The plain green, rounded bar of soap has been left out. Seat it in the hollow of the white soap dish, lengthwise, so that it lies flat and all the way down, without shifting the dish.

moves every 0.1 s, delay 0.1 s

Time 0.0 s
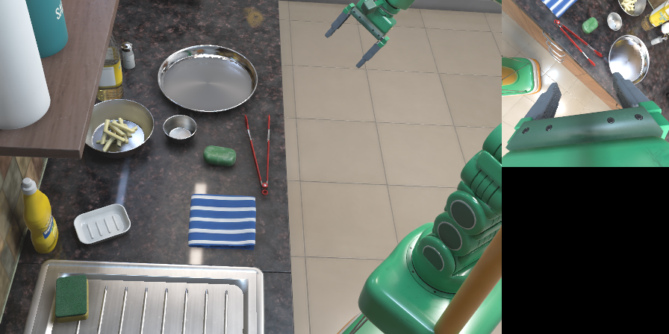C549 R569732543449585488426464557094e647659502

hold
R497502499
R492504497
R484509493499502500500
R476513489498505499500
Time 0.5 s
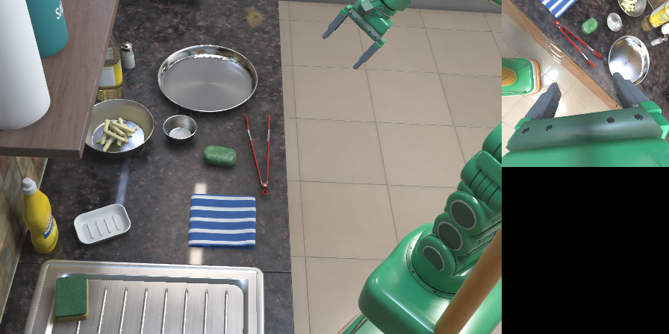C549 R567733543449585488426464557094e646660502

R470518487497509499500
R466520487496513499500
R464523485494516498500
R463524485494518498500
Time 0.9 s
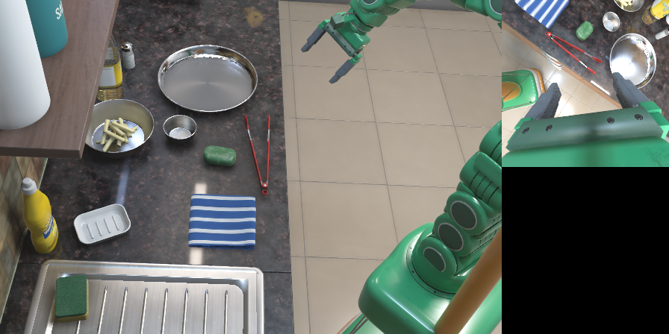C549 R553741537450586491435469570094e635660500

R464525485494518499500
R465525486494517500500
R465526485494517500500
R465527485493518499500
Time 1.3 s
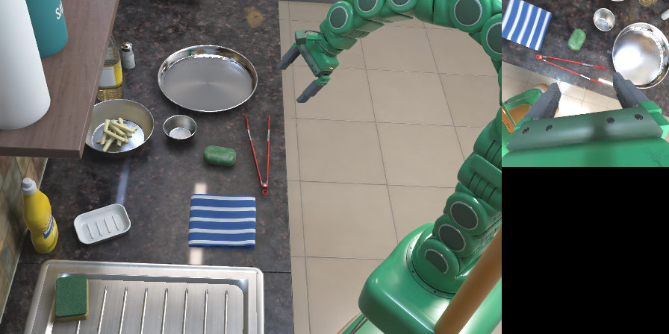C549 R537753531450586496455478587094e618662495

R465528486494518500500
R466529486494518500500
R467528487494518500500
R467529487494517501500
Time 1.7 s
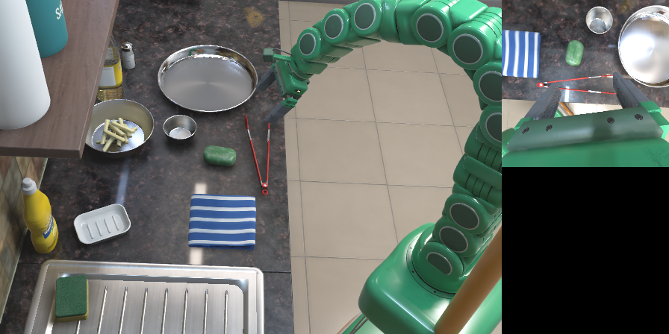C549 R522766525451587501480488597094e601666491

R467531487494517501500
R468533487494518501500
R470532488495516501500
R472532488496512501500
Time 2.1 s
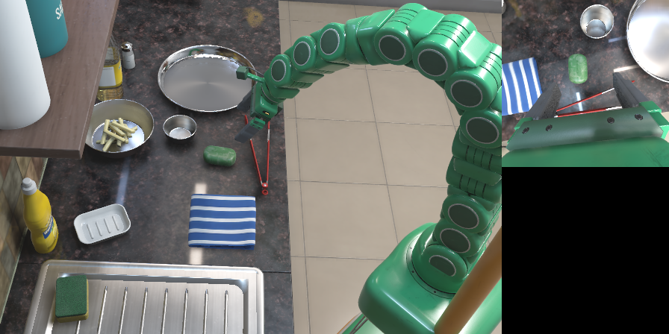C549 R508779520451587506505497600094e584674487

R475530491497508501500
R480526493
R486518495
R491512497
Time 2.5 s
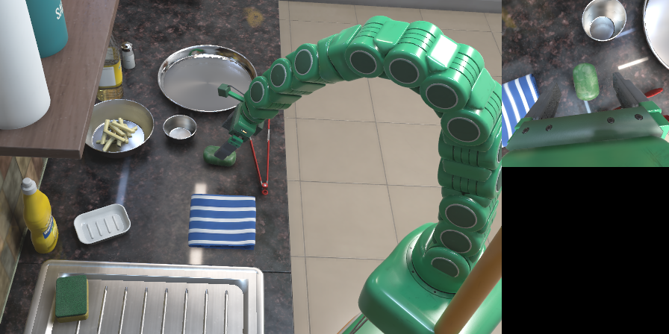C549 R499791516452587507515500599094e571682486

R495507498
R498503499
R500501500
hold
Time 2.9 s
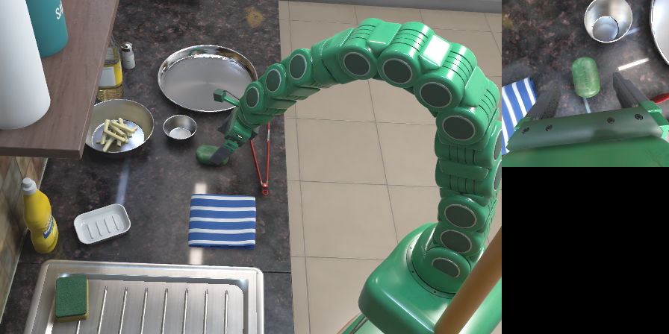C549 R497794516451587507515500599094e568684487

hold
R499500500500500500476
R495500500
R489500500
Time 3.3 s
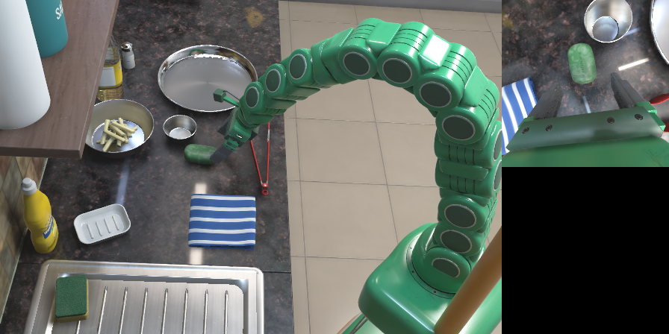C549 R496794516451587507515500599080e568685488

R482500501500499500500
R476501502500498500500
R473504502500498501500
R476508502500498501500
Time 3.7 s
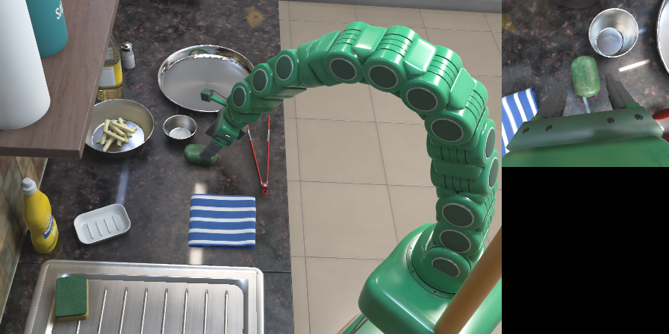C549 R488795516452587506513500599070e561687487

R485513501
R493514501
R498510501
R499507500
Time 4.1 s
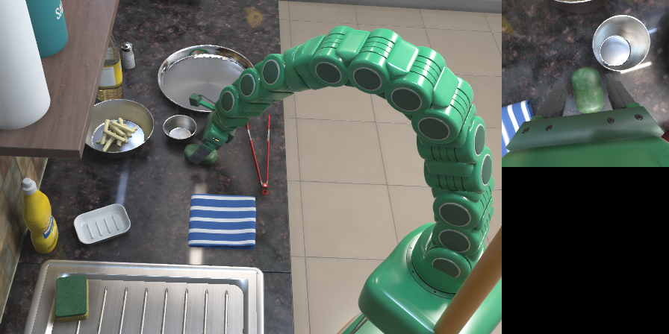C549 R482801517451587505512501599070e555692489

hold
R500501500
hold
hold
R500500499500500500460
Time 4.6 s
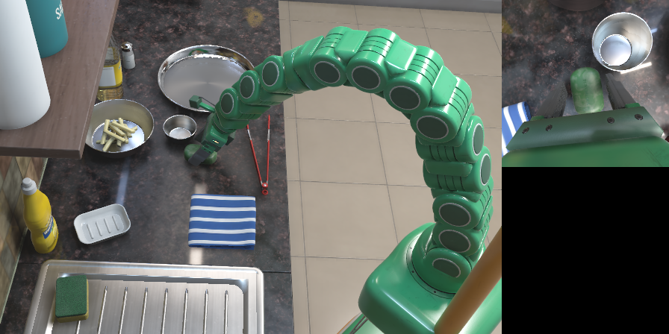C549 R482802517451587505512500599070e555693490

R500500500500500500460
R501500500500500500460
R501500500500500500460
R500500500500500500490
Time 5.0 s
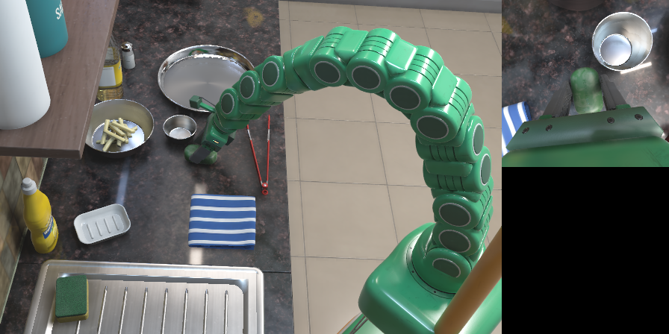C549 R482802517451587506512500599053e555693490

R500499500500500500490
R500498500500500500490
R499493499
R497486496
R492479491500499500500e501489486
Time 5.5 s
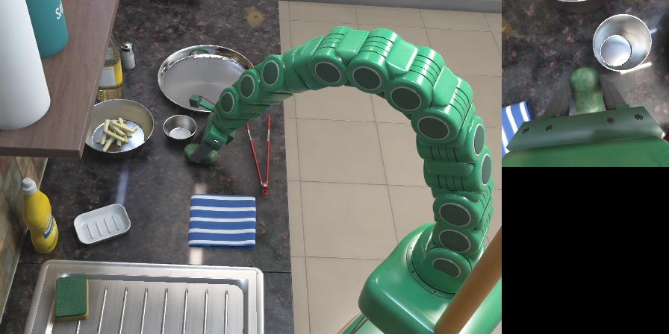C549 R482800517451587505512500599053e555692490

R486474484500497500500
R478474474500493500500
R472478465500490500500
R468483461500488501500
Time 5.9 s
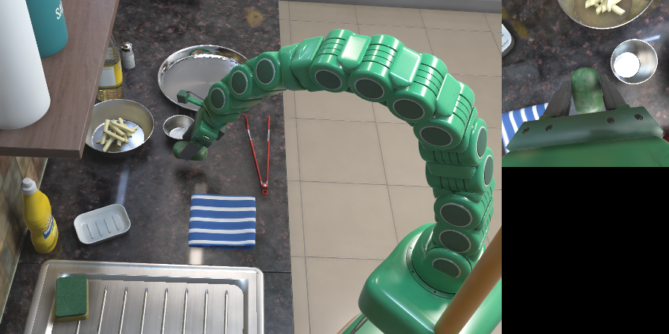C549 R473789506451587502503500600053e552688478

R466487459500487501500
R466492458499487500500
R466495456499486500500
R465499457499487501500
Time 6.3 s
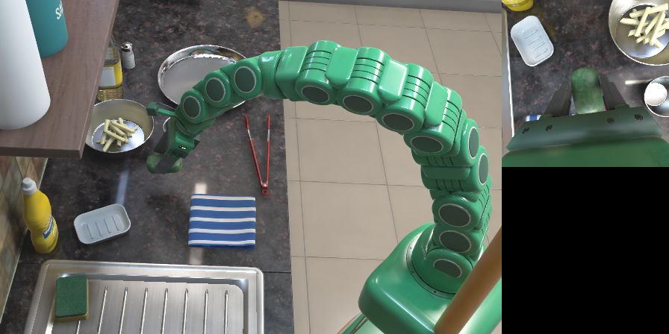C549 R459785490452587493486500599053e546689472

R465501458499487501500
R466503458500487501500
R466506458500487501500
R468508461499488501500
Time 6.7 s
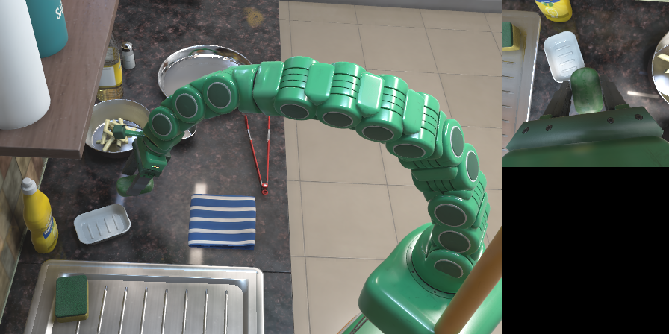C549 R443786469455588484465499594053e532697466

R471509465499490501500
R477512472499494500500
R481510479499497501500
R488510487
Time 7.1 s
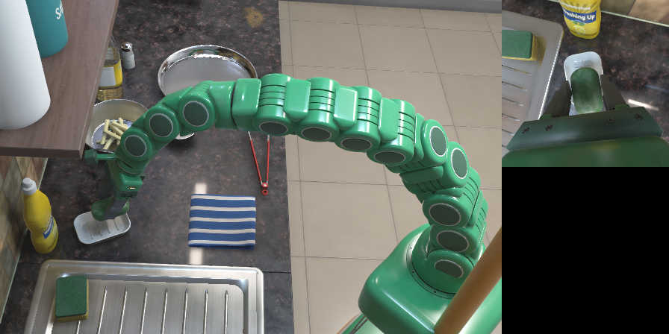C549 R433789458456587479456500590053e525703464

R493508492
hold
hold
R499499500
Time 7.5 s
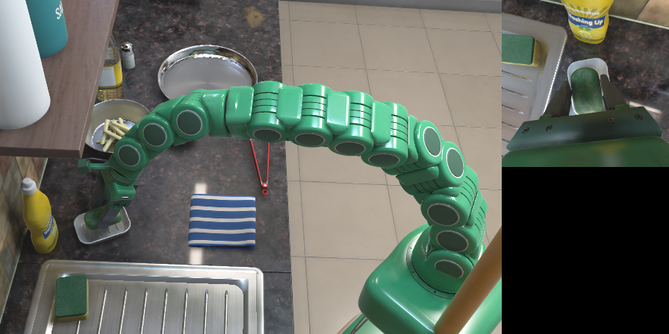C549 R430792455456587478456500590053e522707462

R499499500
R500500501
R499503501
R497508500
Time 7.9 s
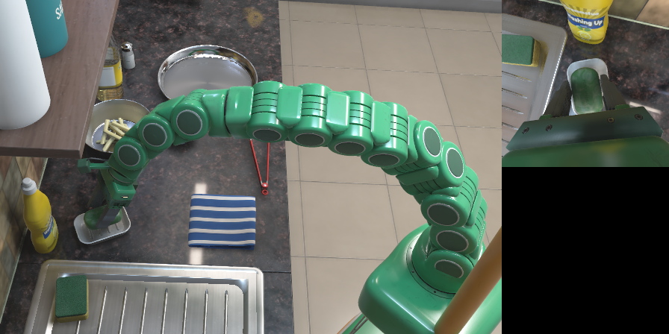C549 R430793455456587478456500590053e522707463

R497511501
R498511501
R498510500
R499509500
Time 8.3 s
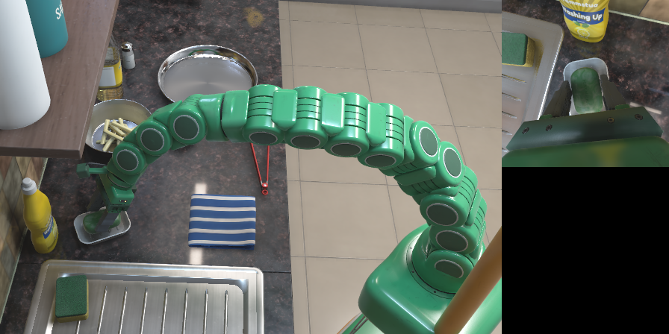C549 R429797455456587478456500590053e520710463

R500506500
R500504500
hold
hold
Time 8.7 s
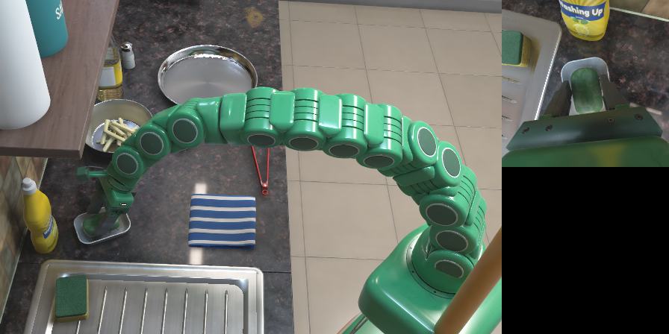C549 R428800455456587478456500590053e519712463

R500502500500500500510
R500502500500500500505
hold
R501500500
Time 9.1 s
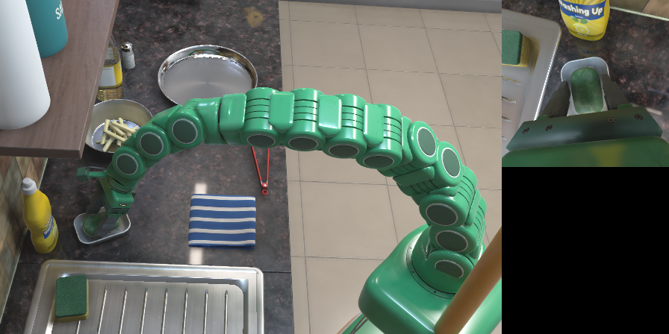C549 R428800455455587478456500590058e519712463

hold
R500498500
R500496500
R500493500
R500489500
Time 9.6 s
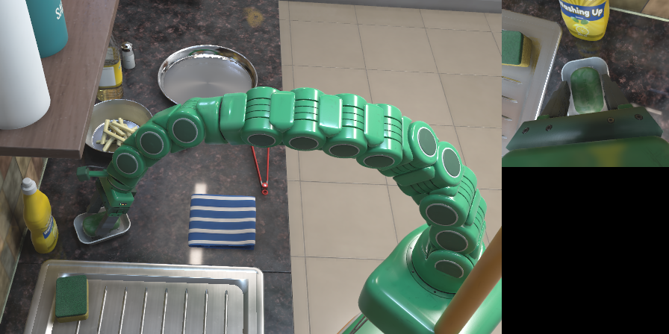C549 R428799455456587478456500590058e519712463

R502483500
R504478501501500500500
R510473501502501500500
R518471502503502501500
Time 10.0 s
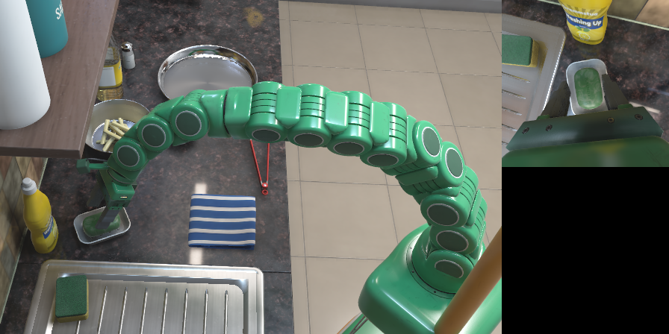C549 R430791455456587479456499590058e521708463

R524474502504503501500
R526478502504503500500
R524482501504502500500
R520488502503501500500
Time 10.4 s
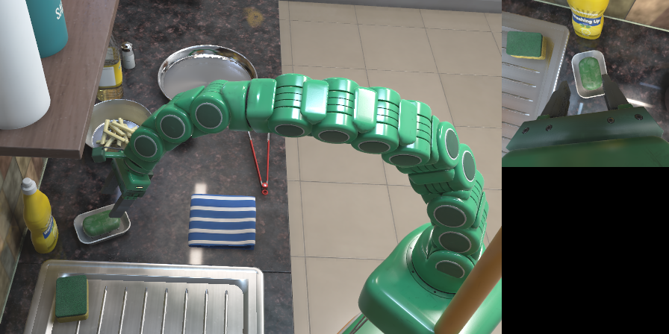C549 R440780456453587485459494591058e532696456

R515492501
R509495500
R505498500
hold
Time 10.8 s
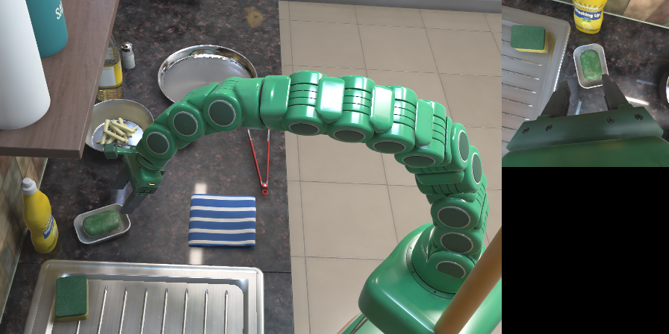C549 R445777456453587487460492591058e538690453

hold
hold
hold
R500499500
